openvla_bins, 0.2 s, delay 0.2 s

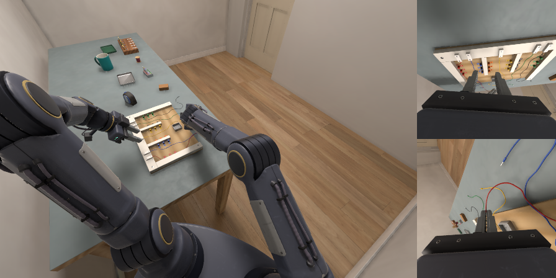R -94 -106 836, -15 -11 98, -10 99 9, 2. L -295 -15 702, 42 31 85, -39 -78 48, 39. Camera 631, 0 -64 -77

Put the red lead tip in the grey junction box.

111 134 126 125 120 85 0 128 128 128 128 128 128 90
